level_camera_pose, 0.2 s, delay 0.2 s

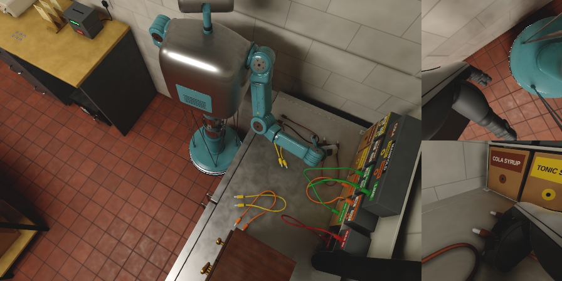R 525 1226 478, 6 81 58, 99 0 -11, 4, tips 18 34 104, 18 62 106, 7 44 64. L -225 1625 972, -27 66 -70, -12 -75 -65, 96, tips 15 12 123, 21 -106 124, 4 -106 125. Base. Camera 2282, -4 92 39, 100 5 0
R631807370506581558599500489004t500500500i500500500m500500500 L444906493473566430488425435096t500500500i500500500m500500500 B500500500

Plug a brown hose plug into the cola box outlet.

R631804370506581559599500489000t501512496i502489496m500501499
